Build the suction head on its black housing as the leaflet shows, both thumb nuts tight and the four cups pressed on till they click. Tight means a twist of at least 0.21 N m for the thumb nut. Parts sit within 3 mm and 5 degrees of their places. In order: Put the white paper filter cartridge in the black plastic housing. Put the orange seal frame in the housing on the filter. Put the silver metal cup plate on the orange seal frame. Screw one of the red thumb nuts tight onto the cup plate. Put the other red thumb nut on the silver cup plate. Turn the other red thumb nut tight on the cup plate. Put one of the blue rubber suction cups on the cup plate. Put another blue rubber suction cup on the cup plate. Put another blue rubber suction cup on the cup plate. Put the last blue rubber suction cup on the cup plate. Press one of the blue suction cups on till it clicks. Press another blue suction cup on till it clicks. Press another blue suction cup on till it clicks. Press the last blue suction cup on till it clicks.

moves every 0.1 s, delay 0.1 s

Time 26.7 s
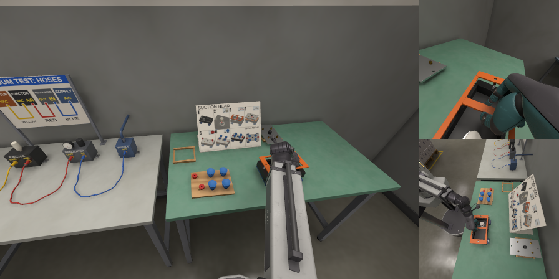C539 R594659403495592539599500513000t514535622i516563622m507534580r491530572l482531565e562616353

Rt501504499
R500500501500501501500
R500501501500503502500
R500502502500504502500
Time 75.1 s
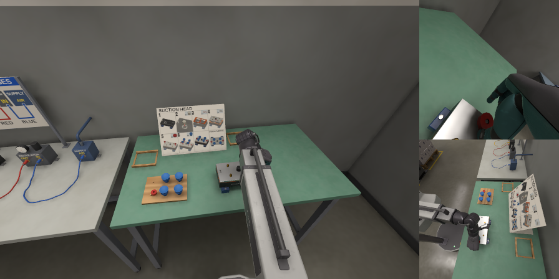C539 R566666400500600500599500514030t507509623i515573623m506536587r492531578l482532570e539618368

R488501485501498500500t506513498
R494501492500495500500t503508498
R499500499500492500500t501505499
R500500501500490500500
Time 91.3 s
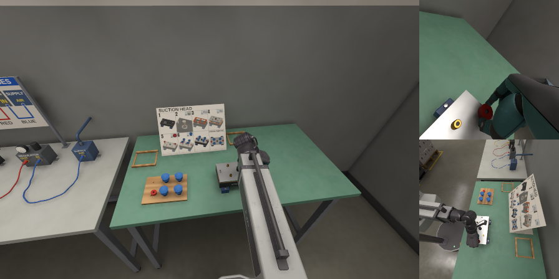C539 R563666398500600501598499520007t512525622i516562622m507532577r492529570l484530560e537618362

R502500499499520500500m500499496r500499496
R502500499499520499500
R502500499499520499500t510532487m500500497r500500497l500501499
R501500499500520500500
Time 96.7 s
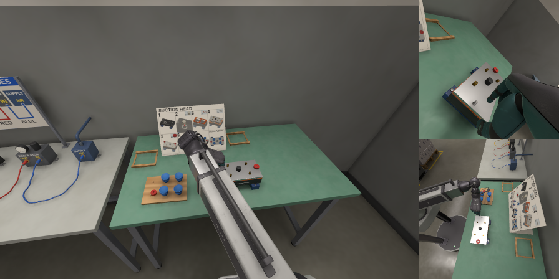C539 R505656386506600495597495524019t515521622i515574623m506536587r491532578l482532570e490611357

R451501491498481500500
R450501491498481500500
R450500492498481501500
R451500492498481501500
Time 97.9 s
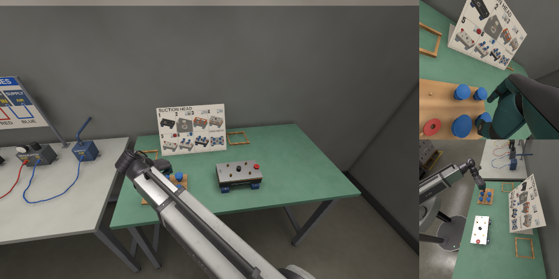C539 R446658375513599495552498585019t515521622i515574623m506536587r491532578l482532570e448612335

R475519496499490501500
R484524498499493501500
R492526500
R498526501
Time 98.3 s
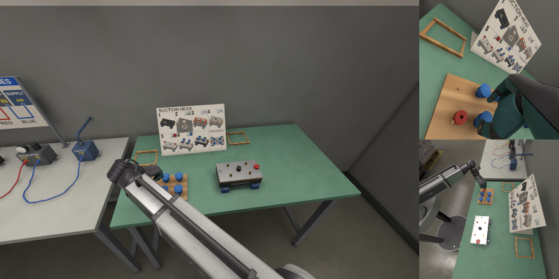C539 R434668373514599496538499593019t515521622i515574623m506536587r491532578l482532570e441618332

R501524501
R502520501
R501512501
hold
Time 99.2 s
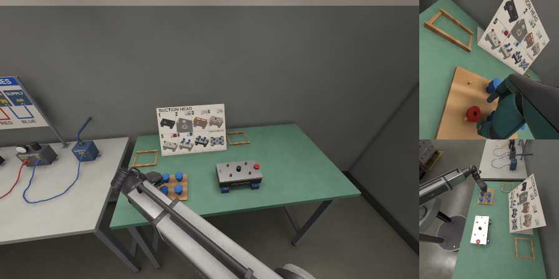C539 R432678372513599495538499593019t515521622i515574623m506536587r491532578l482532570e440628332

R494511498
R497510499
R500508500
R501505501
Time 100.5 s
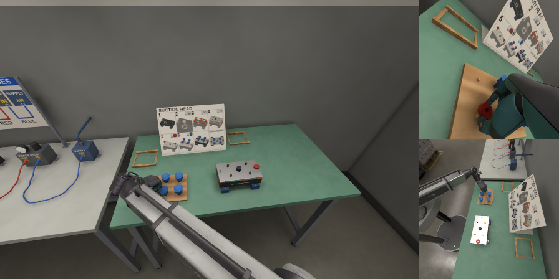C539 R430683371513599495538499592011t515525622i515566622m506536587r491532578l482532570e437632332

Rt501510497i502489498m500498496l502499496
Rt500511497i501488497m500498496r500499496l502499496
Rm500498496r500499496l502500496
Rt501511497m500499496r500499496l501499496
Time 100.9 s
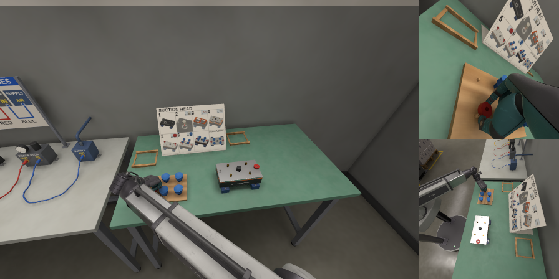C539 R430683371513599495538499592007t515528621i516566623m506534582r491530575l483531566e437632332

Rm500499496r500499496l501499496
Rm500499496r500499496l500499497
R501495501m500499496r500499496l500500498
R501487501m501499496r500499496l500501498
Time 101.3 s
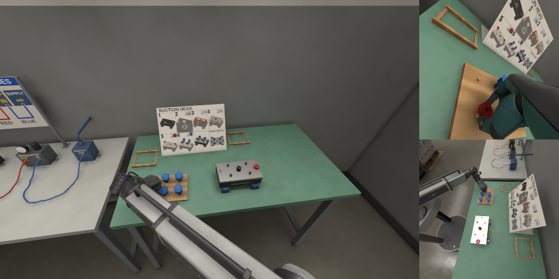C539 R430683371513599495538499592007t515527622i515565622m506533578r492529570l484530560e437632332

R502481501m501499496r500499496
R503477502499501500500
R510477503499503500500m500500497r500500497l500501499
R520480506500507500500
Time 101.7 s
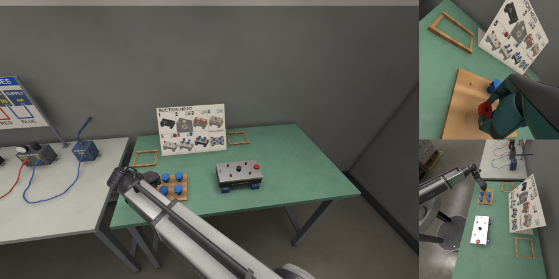C539 R431675372513599495539500592006t515527622i515565622m507532573r492528567l483531558e438626332

R530483508500510500500
R535486510500512500500m500500498r500501497
R539488510500514500500
R543490511500516499500
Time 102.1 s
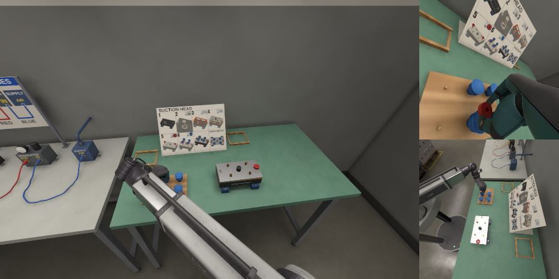C539 R444668375511599493553500585006t515527622i515565622m507532570r492529565l483531556e445620335

R546491512500516499500
R548492513500517499500
R550492513500518500500
R552493514500518500500
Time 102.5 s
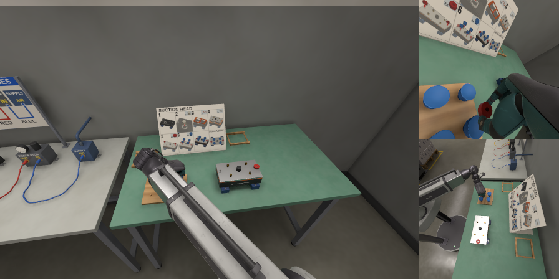C539 R463664379509599490572500570006t515527622i515565622m507532570r492529564l483532556e457617342

R553493514500519499500
R552493514500519499500
R550494513500518499500
R548494513500516499500
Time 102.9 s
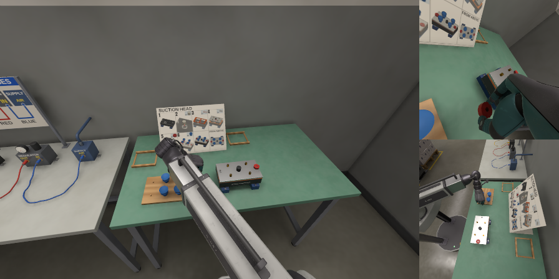C539 R485661384506599488588501548006t515527622i515565622m507532570r492529564l483532556e472614352

R545495512500516499500
R542496511499515499500
R538497510499514499500
R535498510500512499500
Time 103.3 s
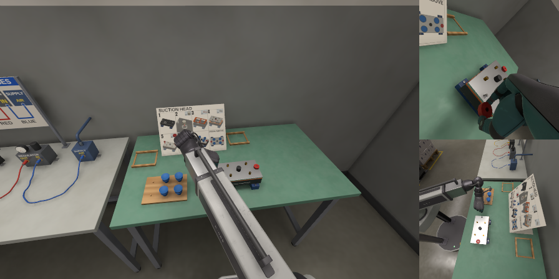C539 R503659388503599487596501526006t515527622i515565622m507532570r492529564l483532556e486612361

R528501508500509499500
R519506505500506500500
R510507503500504500500
hold
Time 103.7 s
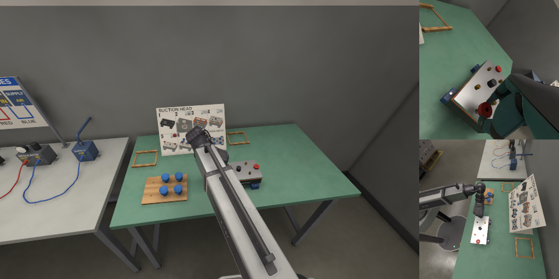C539 R513661391501599486599501514006t515527622i515565622m507532570r492529564l483532556e495613367

hold
hold
R501500500501499500500
R501501500502500500500
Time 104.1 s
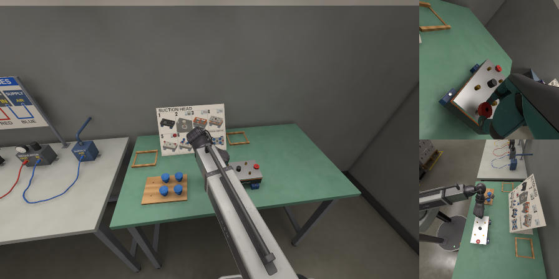C539 R514661391502599487599500513006t515527622i515565622m507532570r492529564l483532556e495614367

R501502500502500500500
R501504500
R501505500
R501504501
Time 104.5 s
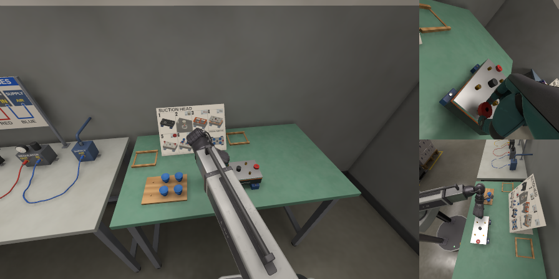C539 R514662391502599489599500514006t515527622i515565622m507532570r492529564l483532556e495614366

R501504501
R501504500
R501505500
R501505501
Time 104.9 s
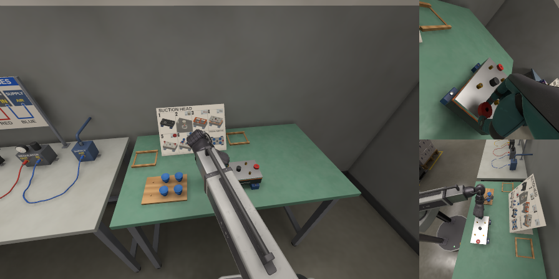C539 R514664391502599489599500514006t515527622i515565622m507532570r492529564l483532556e495616365

R501504501
hold
R501500501
hold
hold
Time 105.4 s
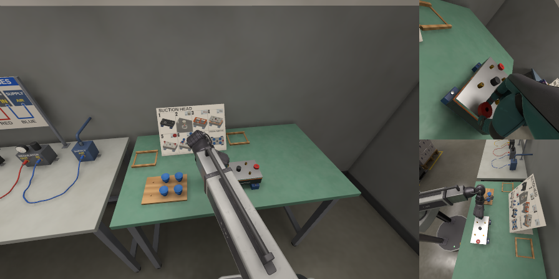C539 R514665391502599489599500514007t516527622i515566622m507532570r492529564l483532556e495617366

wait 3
Rt500506498i501495499r500500499
Rt501500500i500501500r500499500l499500500
Rt500499500r499500500l499500500
Rr500501500l501500500
Rt500499500i500501500r500501500l501500500
Rt500499500i500502500m500500501l501500501
Rt500497500i500503500
Ri500502500
Rt500497500m500500503r500500503l500500502
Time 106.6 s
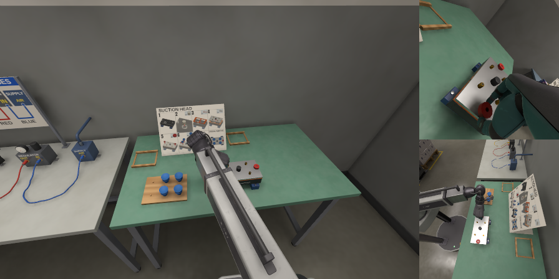C539 R514665391502599489599500514012t516524622i515569622m507532570r492529565l483531557e495617366

Ri500502500m500499507r500501507l500499506
R501500500501500500500i500503500m499502510r499501506l500499508
R501500500503500501500i500503500m499502507r499501505l500501506
R501500500505500501500m499502505r500501503l500501503
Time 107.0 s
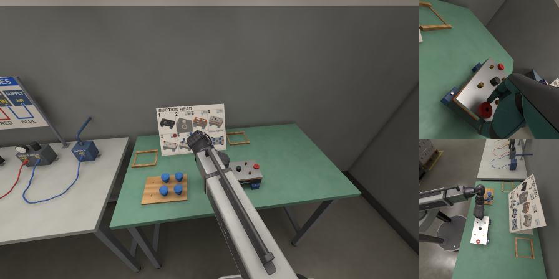C539 R514665391502599490599500514016t515522622i515572622m507533579r492530572l483530563e495617365

R502499500506500501500i500501500m500501503r500501503l500501502
R502499500506500501500m500501503r500501503l500501503
R501500501505500501500m500501503
R501501501503500500500m500501503r500500503l500501505
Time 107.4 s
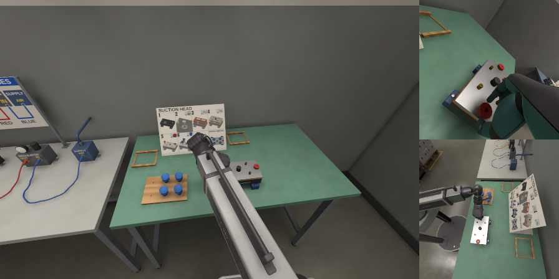C539 R514665391500600498599500514017t515521622i516573622m507534583r492531576l482532566e497617361

R501500501501500500500m500501503r500500502
Rm500501502
Rm500502501
hold
R498501500
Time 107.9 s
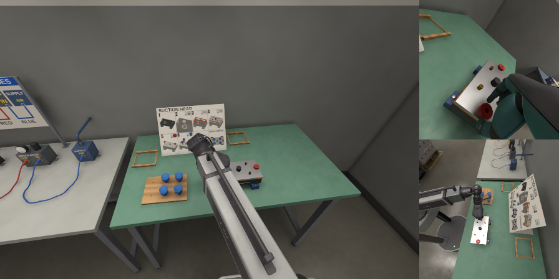C539 R514665391500600500599500514018t515521622i516574622m507536586r492532579l482532570e497617360

R493501500
R490501496
R490501489
R490500486
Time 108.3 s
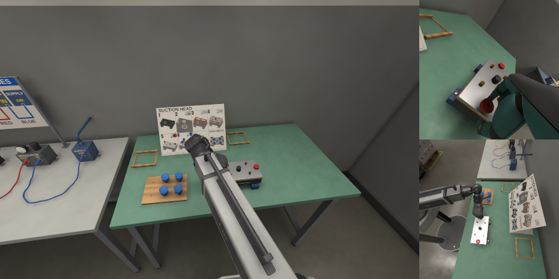C539 R511665390500600500599500514020t515521622i516577623m507537586r492532579l482532570e494617359

R489500488i499495500
R488501494
R488501499i500493500
R490500506i501492500
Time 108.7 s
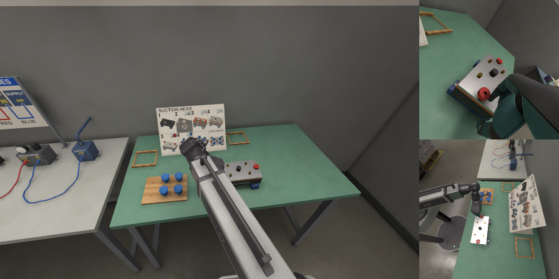C539 R507665385500600500599500514021t515521622i514578623m507537586r492532579l482532570e491617355

R493500513
R497501518i501495500
R502501521501499500500
R506500518i500504501
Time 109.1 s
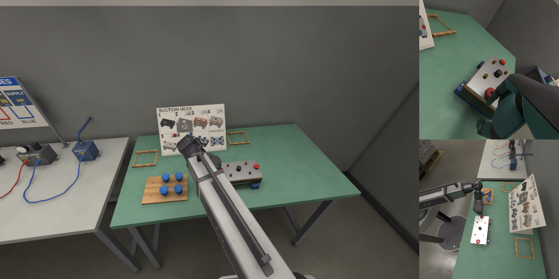C539 R504665390500600500599500514015t515521622i515566622m507537586r492532579l482532570e488617359

R510500513i500508501
R513500508i500510501
R515500503i500512501
R513500496i499513500
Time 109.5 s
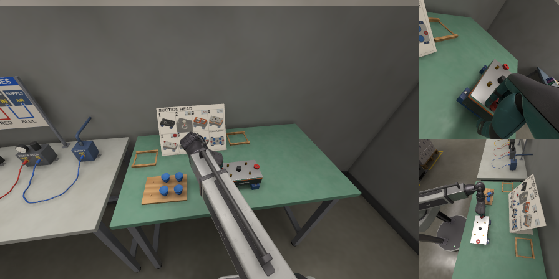C539 R507665395500600501599500514015t516521622i517567623m507537586r492532579l482532570e490617363

R509500489i498512500
R505500483
R501500481
R497500484i498498499
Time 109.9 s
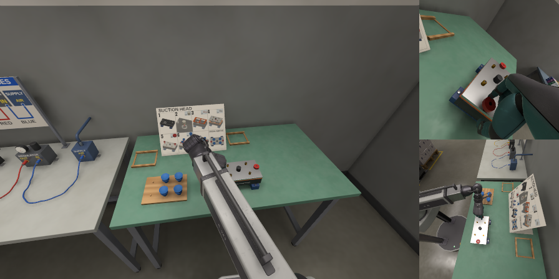C539 R510665390500600501599499515023t516521622i516582623m507537586r492532579l482532570e493617359

R492500488i498495499
R490500494i499493500
R489500500i500494500
R490501506i501494500
